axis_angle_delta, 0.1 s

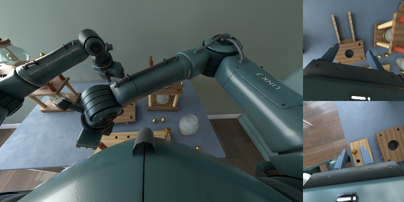R 245 192 191, 4 50 -87, 100 -7 0, 40. L 514 148 202, 24 -9 -97, -34 -94 0, 84. Base. Head -3 50. Camera 106 -4 531, 64 -3 -77, -5 -100 0

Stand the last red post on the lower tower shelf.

right position: -0.5 0.4 -1.9; rotation: 0.93 0.29 -0.21 0.2
left position: 0.0 0.0 0.1
